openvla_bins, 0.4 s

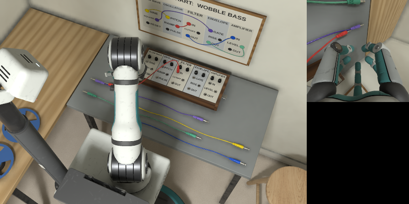R -181 -146 1700, -46 -6 89, 5 -100 -5, 42, tips 0 -29 147, 28 -9 147, 17 23 146, -17 24 146, -27 -9 147. Base. Camera 2347, -3 -48 -88

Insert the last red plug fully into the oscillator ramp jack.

115 133 143 138 114 96 68 128 128 128 128 128 128 128 128 128 128 128 128 128 128 128 128 128 128
